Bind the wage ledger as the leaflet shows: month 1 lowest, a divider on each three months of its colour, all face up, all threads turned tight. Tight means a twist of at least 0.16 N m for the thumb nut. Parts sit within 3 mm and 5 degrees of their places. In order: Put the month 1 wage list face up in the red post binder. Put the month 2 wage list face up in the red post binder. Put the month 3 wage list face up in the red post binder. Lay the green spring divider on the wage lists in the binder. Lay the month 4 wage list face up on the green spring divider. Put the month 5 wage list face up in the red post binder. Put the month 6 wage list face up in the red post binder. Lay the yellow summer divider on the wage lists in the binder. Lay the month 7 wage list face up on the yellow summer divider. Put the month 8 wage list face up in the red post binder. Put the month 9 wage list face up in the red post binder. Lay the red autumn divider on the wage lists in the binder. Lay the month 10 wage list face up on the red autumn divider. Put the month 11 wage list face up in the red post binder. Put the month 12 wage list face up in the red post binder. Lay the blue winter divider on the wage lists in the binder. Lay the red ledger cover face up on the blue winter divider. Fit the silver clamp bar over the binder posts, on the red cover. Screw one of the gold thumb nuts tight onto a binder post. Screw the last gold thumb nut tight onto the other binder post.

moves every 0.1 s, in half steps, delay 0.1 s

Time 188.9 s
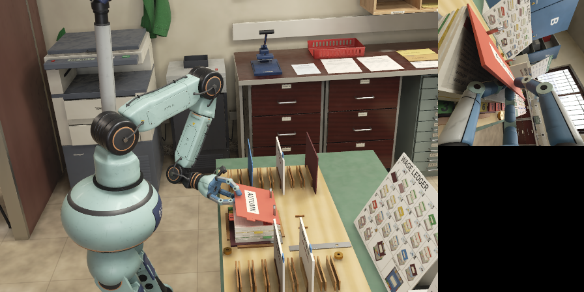C526 R502732632582510443464433436008t500488645i511508646m490503645e479646686

R486500501t500497501i502501500m497503501
R474500501t500492501i506502500m493506501
R467502501i506502500m493506501
R463504499m494505501
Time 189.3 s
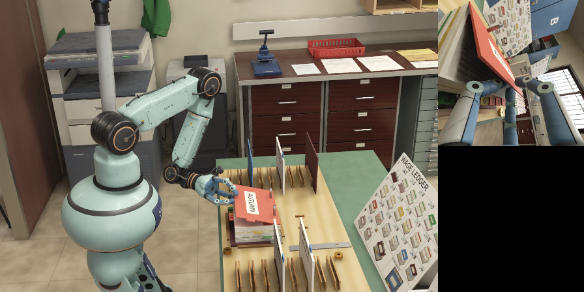C526 R497732632582510443464433436019t500481646i515509646m485507646e477647690

R461494500t500498500m497503501
R463478499t500499500
R496458500502502504500
R536446498504502505500
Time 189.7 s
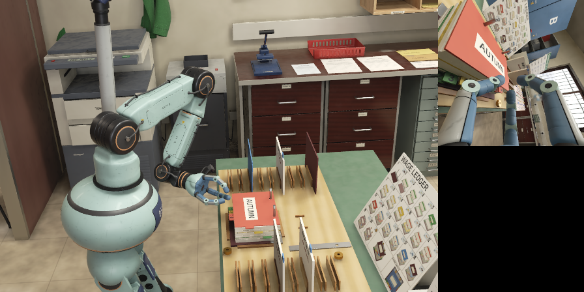C526 R491727632581511443464433435024t500479647i517510646m482510646e472644694

R573456487507500511500
R596476477513496517500
R603484463516492521500
R597486452518488524500
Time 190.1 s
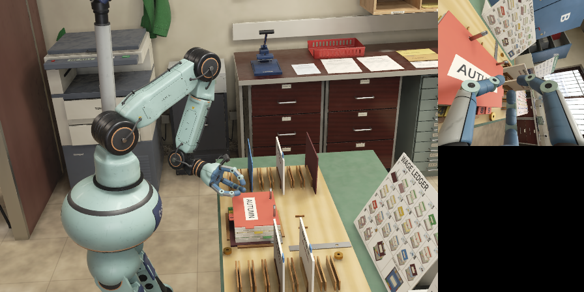C526 R510721628580525446473435429025t500479647i517510646m482510646e480621670

R588482440520484525500
R579478432520480525500
R564474426520476525500
R551470424520476525500
